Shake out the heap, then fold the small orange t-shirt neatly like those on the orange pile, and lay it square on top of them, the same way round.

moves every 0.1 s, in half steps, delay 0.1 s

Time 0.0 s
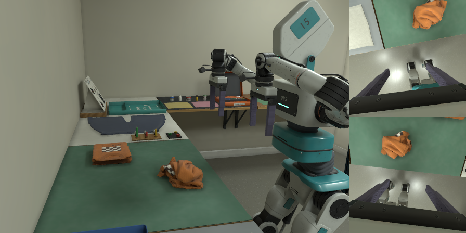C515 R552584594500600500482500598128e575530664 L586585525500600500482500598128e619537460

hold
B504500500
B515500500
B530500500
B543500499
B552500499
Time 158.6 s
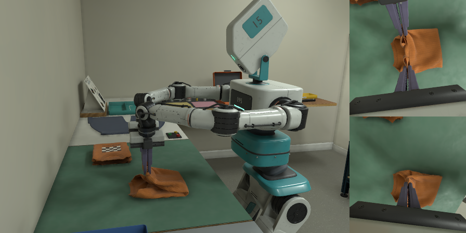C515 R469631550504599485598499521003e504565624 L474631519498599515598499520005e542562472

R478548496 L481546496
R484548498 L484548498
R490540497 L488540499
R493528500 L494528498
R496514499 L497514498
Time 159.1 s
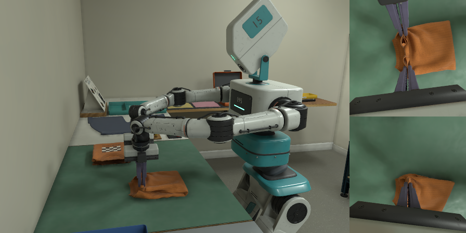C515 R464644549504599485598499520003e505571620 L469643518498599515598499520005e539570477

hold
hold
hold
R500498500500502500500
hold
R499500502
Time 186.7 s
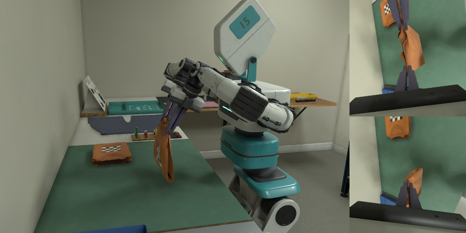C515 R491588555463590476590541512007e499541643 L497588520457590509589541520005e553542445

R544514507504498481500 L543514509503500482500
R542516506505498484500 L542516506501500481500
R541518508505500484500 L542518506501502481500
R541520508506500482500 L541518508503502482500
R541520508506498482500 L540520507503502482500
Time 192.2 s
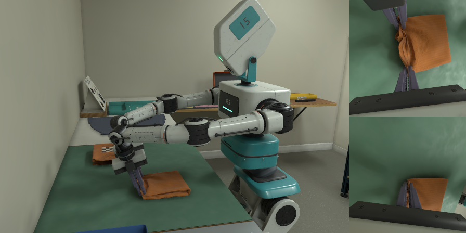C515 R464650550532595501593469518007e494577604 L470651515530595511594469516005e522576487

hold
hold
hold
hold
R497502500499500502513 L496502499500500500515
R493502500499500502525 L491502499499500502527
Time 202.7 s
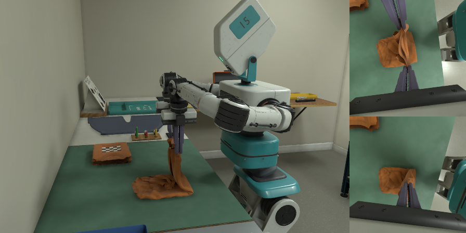C515 R501608557504600492598498518005e494553637 L507608522499600509598499518004e543552451

R513494502 L513496502
L504500501500500500500
L500500500
hold
hold
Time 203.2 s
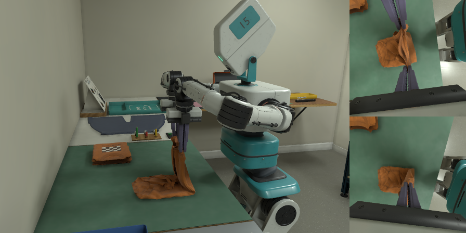C515 R504606558502600491598499518005e494552638 L510607522498600509598500519004e545549450

hold
hold
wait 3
R494506498 L490506497501502498500
R485514497501500498500 L478512496501502496500
R475520494502500494500 L466520495500500493500
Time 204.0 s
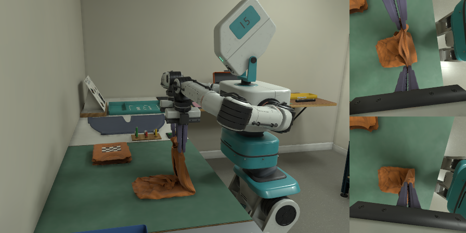C515 R503607558502600491598499518005e494552638 L508608522499600510598499518004e545550450

R469526495503498492500 L458524494499500492500
R462528495503498492500 L455526494501502491500
R459528492500500493500e495516489 L456528493501502491500
R457528491500500493500e497512488 L457528491501500491500
R458528494501500491500 L456528493500500493500
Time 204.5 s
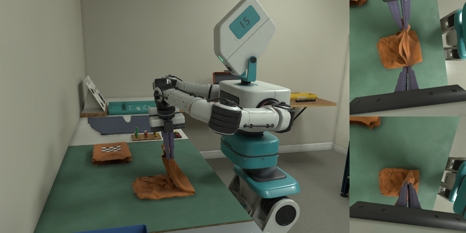C515 R493615556511599493598491518005e493557635 L497615520509599510598490517004e539555455

R459530492501500491500 L459532492500500493500
R461534492503500492500 L462534495500500493500
R463538493503500492500 L465538494500500493500
R465538494502500494500 L465538494500500493500e479514529
R465538494502500494500 L466540495500500493500
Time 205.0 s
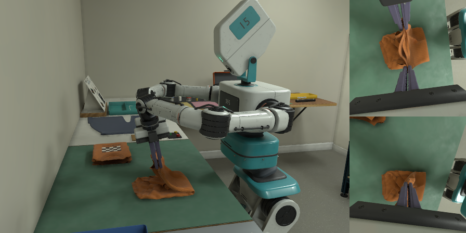C515 R482624554520598496597482518005e492562628 L486624518517598511597481516004e532561462

R465540494503500492500 L466538495500500493500
R468542494503500492500 L470542493500500493500
R470544493502500494500 L472544494500500493500
R472544494500500493500 L471546496500500493500
R471546496500500493500 L471546496500500493500
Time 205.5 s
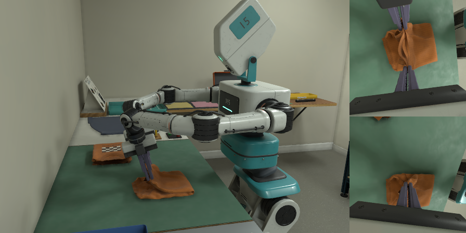C515 R473636552527596498595474518005e491568620 L477636517525596512595473516004e527567472

R474548496503500492500 L476546495500502493500
R479546495505498494500 L481546496500502493500
R485538497504498495500 L485540497499500494500
R488528499 L490528497498500496500
R493514500 L496514499
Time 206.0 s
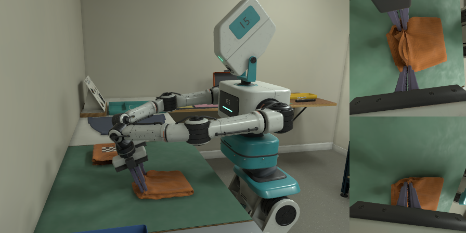C515 R467648551534594501592466518005e493575607 L472648516533594512593466515004e522575486

R498504499500500500500
hold
hold
hold
hold
R500498500501502498510 L498500499500498500510
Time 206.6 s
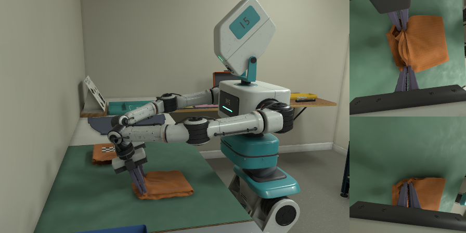C515 R466649551534594501593467518005e493576606 L472649516533594511593466515004e521576489

R500498500500502500521 L497500498498498503522
R496496499499500512500 L494498498495498514500
R490494500497500525529 L492494497495498524536e517476429
R488494499495502524500 L492494497497500525500
R488496499496502519514 L491496499498500520515
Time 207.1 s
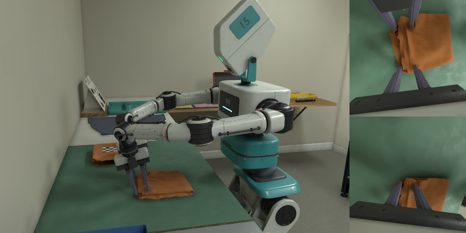C515 R465648551523597499596478518040e492574611 L470648515521597508596478518040e523573480

R487498498497500515500 L486498499499500514500
R485496497497500510512 L484496498499500512511
R484496495499500509500 L486494499499500509500
R484496498 L490494497498500506500
R488496499499500504500 L492494497
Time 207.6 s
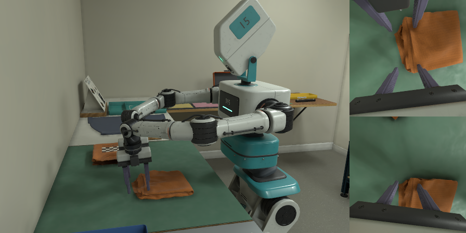C515 R461647550511599497598490518066e491572616 L466647515508599507598491518066e526571474

R491496499 L496496499500498503500
hold
R498498499
hold
R500500500
hold
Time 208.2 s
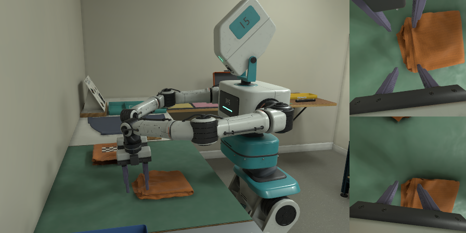C515 R459646550509600497598491518066e491572616 L466646515506600507598492518066e526570473

hold
R502504501 L503502500500502500500
R504506501499500502500 L507506500
R504512501 L512510501
R504516501 L512514501
R502518501 L506518499498500499500
R500518500 L501520498
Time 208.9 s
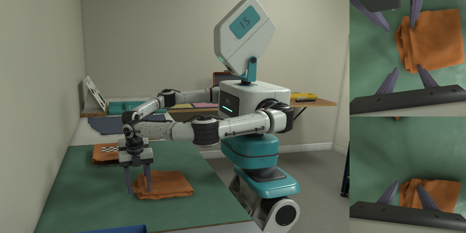C515 R460649550509600496598492518066e491573617 L468648515506600507598492518066e527571471

R500516500 L500518500
R500512500 L500512500
R500506500 L500506500
hold
hold
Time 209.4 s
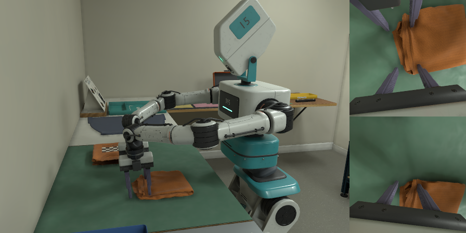C515 R460652550509600496598492518066e492575617 L468652515507600506598492518066e527573472

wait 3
R500502500
R500504500 L500502500
L500504500
R500502500
R500502500 L500504500
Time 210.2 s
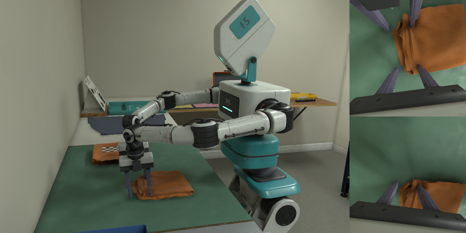C515 R460653550509600496598492518066e492575617 L468653515507600506598492518066e527573472

R500504500
hold
L500504500
R500502500
hold
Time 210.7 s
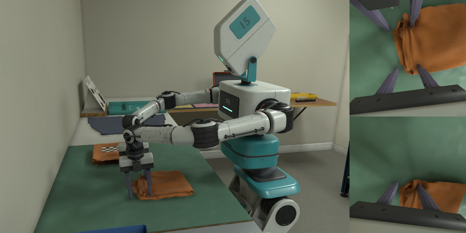C515 R460653550509600496598492518066e492575617 L468653515507600506598492518066e527573472

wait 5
R500504500 L500504500
hold
R500504500 L500506500
R500504500500498500492 L502506501500500500492
R504504501 L504504501
R509504501501500498484 L509504501501500498485
R509504501 L509504501
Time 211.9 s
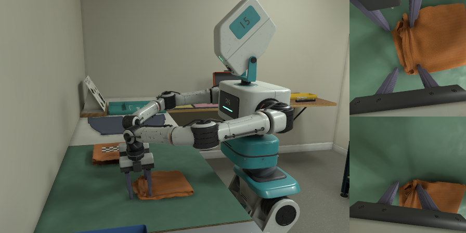C515 R461653550509599496598491518052e492575617 L469653515508600506598491518062e527574472

R507504500500500497492 L509504501500500497490
R509504501501500496500 L509504501501500496500
R508506503501500496490 L507506500501500496490
R509504501501500496490 L509506501501502496490
R508504503501500496492 L509506501501500496491
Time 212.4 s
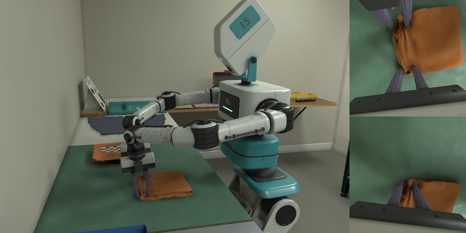C515 R464653550513599497598488518032e492576617 L471653515511599507598488517032e527574472

R509506501502500494500 L512506501500500493500
R509506501503500492492 L510506500500500493493
R510504503501500491500 L509506501501500491500
R509506501501500491495 L507506500503500490494
R509506501503498490500 L506504502503500490500
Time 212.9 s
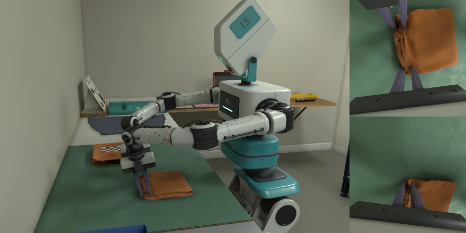C515 R466653551519598498597481518014e492576616 L474653516518598508597481517015e526575474

R507504500503498490493 L509506501501502491493
R506504502502500494493 L507504500499502494493
R506506502 L506504499498500499495
hold
hold
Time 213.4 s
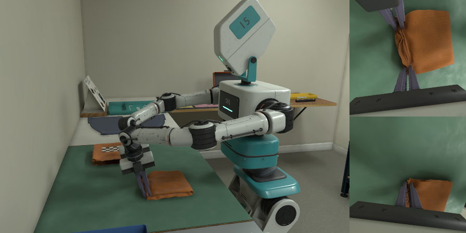C515 R467653551525597499595476518009e492577613 L475653516523597509596476516007e525576476

hold
hold
L501506498
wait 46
R504492501 L503492500
R506476502 L504476501501500498500
R510456503 L509458501
R515442503 L516444502
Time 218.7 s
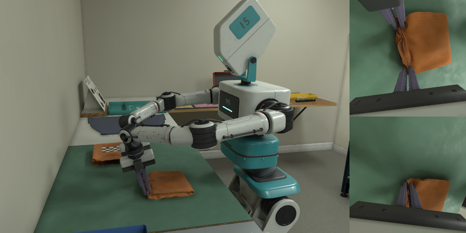C515 R468649551525597499595476518008e492576614 L476649516523597509596476516007e526574475

R519438504 L520438502
R524440505498502499500 L522438504503498500500
R526442504497502500500 L525440506e512468474
R528442506497500500500 L528442506502500501500
R532446506498500503500 L532446506500500503500
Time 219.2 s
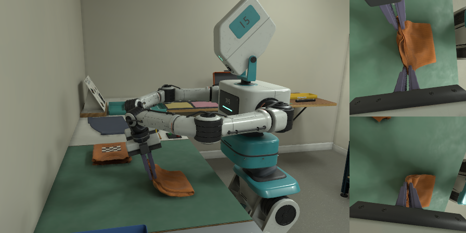C515 R475632552524597497596477518008e491568621 L482632517522597511596476517007e528567468

R535448506498500503500 L535450506502500504500
R538450505498500503500 L538448505501500506500
R538450505498500506500 L538448505501500506500e523468472
R540450507498500506500 L540452507501500506500
R541454508498500506500 L541454508500500507500
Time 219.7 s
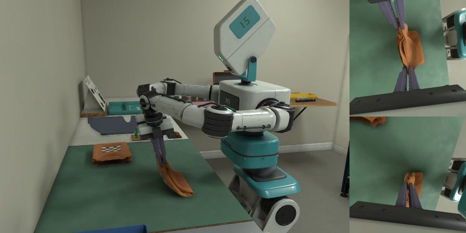C515 R485618554518598495597483518008e492560629 L492618519516598512597482517007e534559460

R541456508499500509500 L541454508499500509500
R543458509499500509500 L543456509499500509500
R544458507499500509500 L543456509499498509500
R540454507499502509500 L540454507499498509500
R526446504499502509500 L526448504498500506500
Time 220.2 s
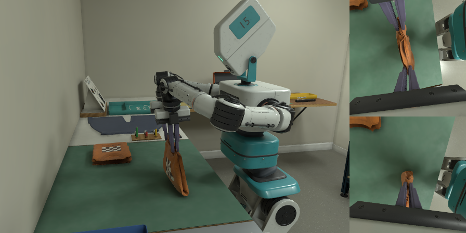C515 R497605556509599493598492518008e493553634 L504605521506599510598492518007e540552454

R515440503498500506500 L513440502499500504500
R509438501499500504500 L508436503498500506500e509462504
R507438500499500504500 L509438501498500506500e511462505
R507450500501500506500 L507450500499500504500
R504466501499500504500e508474499 L503466500
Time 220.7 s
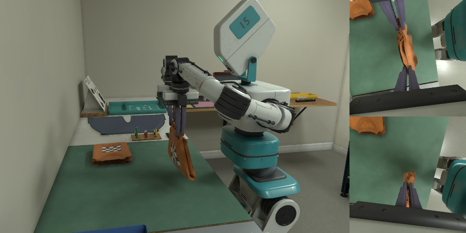C515 R500589557503600491598499518008e496544635 L508589522500600509598499518007e544543453

R502482501 L502484501
hold
L500500500499500502500
L498500499
hold
